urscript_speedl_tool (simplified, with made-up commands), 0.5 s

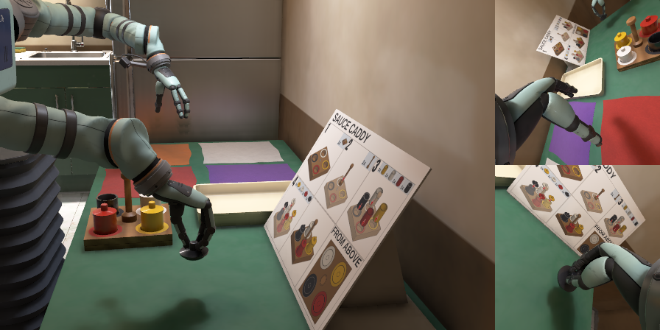R -84 382 815, 7 100 0, 100 -7 3, 6, tips 13 28 105, 18 46 106, 3 47 107. L -198 281 1380, 0 100 0, -75 0 66, 81, tips 13 10 103, 18 -89 104, 3 -89 105. Base. Camera 483, 0 29 96, 100 -1 0

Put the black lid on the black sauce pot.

right: speedl(in_tool([0.144, -0.026, -0.016, 0.00, 0.01, -0.17]), a=5)
right: rq_move(255)
right: set_thumb([0.000, 0.000, 0.000])
right: set_index([0.000, 0.000, 0.000])
right: set_middle([0.000, 0.000, 0.000])
left: speedl(in_tool([0.000, 0.000, 0.000, 0.00, 0.00, 0.00]), a=5)
left: rq_move(0)
left: set_thumb([0.000, 0.000, 0.000])
left: set_index([0.000, 0.000, 0.000])
left: set_middle([0.000, 0.000, 0.000])
set_base([0.000, 0.000, 0.000])
